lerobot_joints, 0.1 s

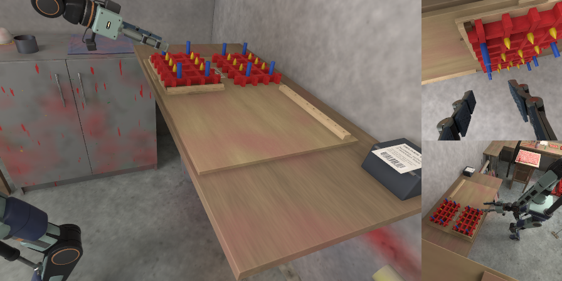R joints -76 28 -23 129 -117 44 -19, 495 325 1032, 92 8 -39, -9 100 -1, 60. Torso joints 362. Base. Camera 328 -466 1273, 35 73 -59, 93 -36 10
{"j1.pos": -75.7, "j2.pos": 28.0, "j3.pos": -22.8, "j4.pos": 128.9, "j5.pos": -116.5, "j6.pos": 44.4, "j7.pos": -19.3, "grip.pos": 43, "t1.pos": 362.1, "forward.pos": 0.0, "left.pos": 0.0, "turn_left.pos": 0.0}

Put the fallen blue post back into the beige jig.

{"done": true}
